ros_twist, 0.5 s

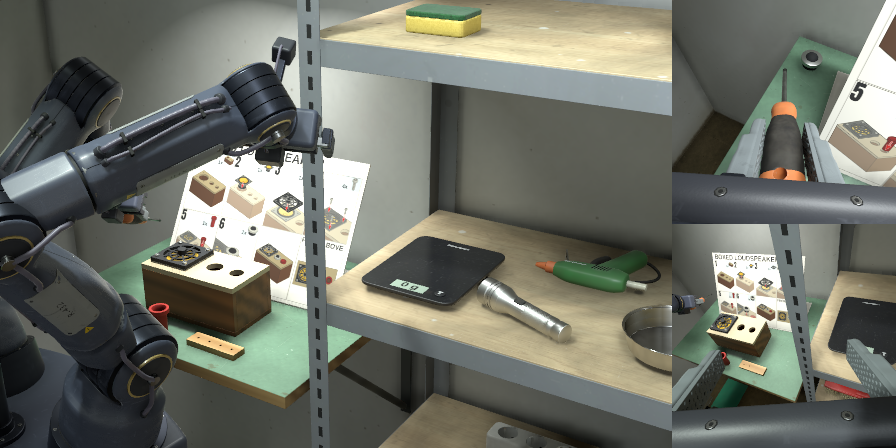R 298 -283 480, 72 48 -50, 51 -86 -9, 110. L 556 369 136, 69 33 -64, 44 -90 1, 32. Base. Camera -610 -1095 876, 72 57 -39, 62 -79 -2

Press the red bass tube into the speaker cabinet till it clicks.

right_twist: {linear: {x: 0.001, y: 0.000, z: 0.000}, angular: {x: 0.00, y: 0.00, z: 0.00}}
right_gripper: {position: 0.110}
left_twist: {linear: {x: 0.021, y: 0.035, z: -0.122}, angular: {x: 0.16, y: -0.49, z: -0.46}}
left_gripper: {position: 0.019}
cmd_vel: {linear: {x: 0.000, y: 0.000}, angular: {z: 0.000}}
